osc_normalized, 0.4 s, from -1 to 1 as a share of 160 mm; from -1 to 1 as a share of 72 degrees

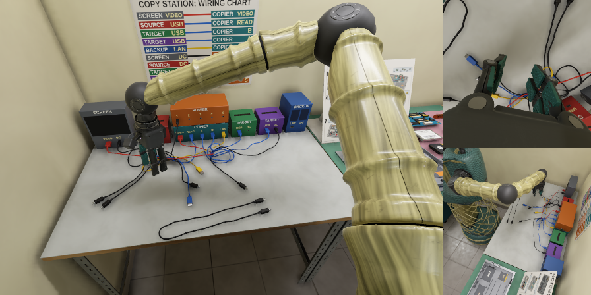R 686 23 914, -2 7 -100, 91 42 1, 52. Base. Head -18 40. Camera 131 -27 1412, 73 -24 -64, -31 -95 0

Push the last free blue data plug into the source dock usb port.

[-0.358, -0.335, 0.004, 0.000, -0.002, 0.476, 0.07, 0.000, 0.000, 0.000, 0.000, 0.000]
